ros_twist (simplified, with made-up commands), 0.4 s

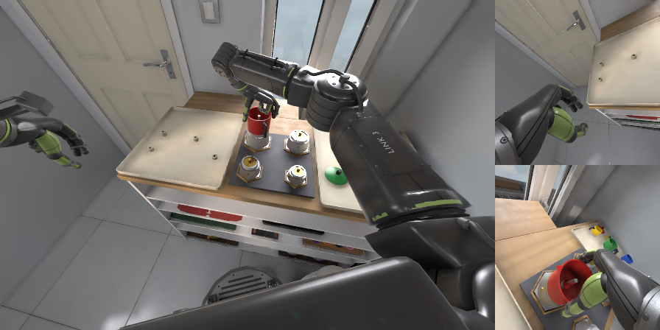R 608 -165 143, -1 0 -100, 5 -100 0, 95, tips 13 -9 124, 27 101 125, 7 101 125, -10 43 56, -22 41 52. L 445 335 204, 1 -1 -100, -99 -17 -1, 31, tips 16 -24 124, 23 -69 125, 6 -70 125, -10 -40 66, -21 -39 59. Base. Camera 98 -14 501, 62 -13 -77, -20 -98 0

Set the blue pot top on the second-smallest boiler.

right_twist: {linear: {x: -0.037, y: -0.042, z: 0.088}, angular: {x: -0.01, y: 0.00, z: 0.02}}
right_gripper: {position: 0.096}
right_thumb: {thumb_x: 0.002, thumb_y: 0.002, thumb_z: 0.000}
right_index: {index_x: -0.002, index_y: 0.008, index_z: 0.000}
right_middle: {middle_x: -0.003, middle_y: -0.001, middle_z: 0.000}
right_ring: {ring_x: 0.000, ring_y: -0.004, ring_z: 0.006}
right_little: {little_x: 0.000, little_y: 0.001, little_z: 0.007}
left_twist: {linear: {x: 0.000, y: 0.001, z: 0.000}, angular: {x: 0.00, y: 0.00, z: 0.00}}
left_gripper: {position: 0.030}
left_thumb: {thumb_x: 0.000, thumb_y: 0.000, thumb_z: 0.000}
left_index: {index_x: 0.000, index_y: 0.000, index_z: 0.000}
left_middle: {middle_x: 0.000, middle_y: 0.000, middle_z: 0.000}
left_ring: {ring_x: 0.000, ring_y: 0.000, ring_z: 0.000}
left_little: {little_x: 0.000, little_y: 0.000, little_z: 0.000}
cmd_vel: {linear: {x: 0.000, y: 0.000}, angular: {z: 0.000}}
